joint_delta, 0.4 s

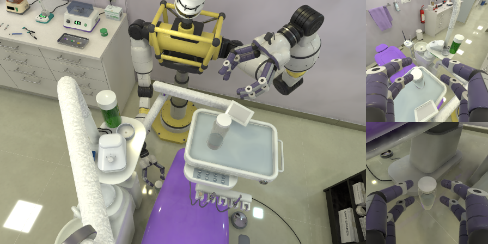R joints 14 -8 -5 53 54 -34 11, 788 -6 227, 58 59 -56, 71 -70 0, 82, tips 29 -53 234, 29 54 234, -29 54 234, -29 -54 234. L joints 110 38 -38 78 -87 101 -88, 736 316 1507, 56 -58 -59, -73 -68 -2, 89, tips 29 58 234, 29 -57 234, -29 -57 234, -29 58 234. Torso joints 491. Camera 1407 196 2167, -55 -5 -84, -22 97 9

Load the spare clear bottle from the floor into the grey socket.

R551486505394547540435503t500498500i500501500m500501500r500499500 L499501501501500499500500t500500500i500500500m500500500r500500500
